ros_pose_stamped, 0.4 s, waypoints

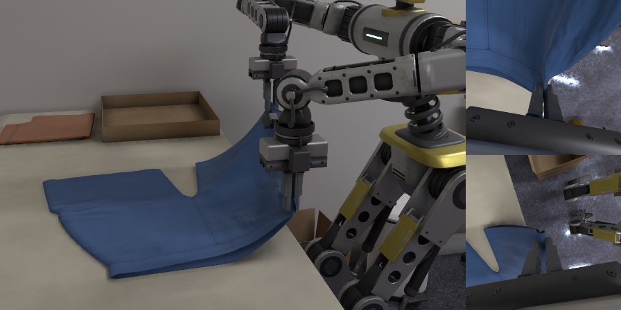R 340 -77 939, 0 0 -100, -100 4 0, 10. L 445 346 873, 0 0 -100, -100 4 0, 5. Base. Camera 780 1190 1291, -24 -91 -34, -97 26 0
right_pose: {position: {x: 0.3396, y: -0.0775, z: 0.9388}, orientation: {x: -0.694, y: 0.720, z: 0.001, w: 0.002}}
right_gripper: {position: 0.0099}
left_pose: {position: {x: 0.4447, y: 0.3459, z: 0.8727}, orientation: {x: 0.692, y: -0.722, z: 0.002, w: 0.002}}
left_gripper: {position: 0.0046}
base: {forward: 0.0000, left: 0.0000, turn_left: 0.000}

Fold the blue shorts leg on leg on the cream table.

right_pose: {position: {x: 0.3218, y: -0.0767, z: 0.9418}, orientation: {x: -0.694, y: 0.720, z: 0.002, w: 0.001}}
right_gripper: {position: 0.0067}
left_pose: {position: {x: 0.4224, y: 0.3466, z: 0.8737}, orientation: {x: 0.692, y: -0.722, z: 0.001, w: 0.002}}
left_gripper: {position: 0.0034}
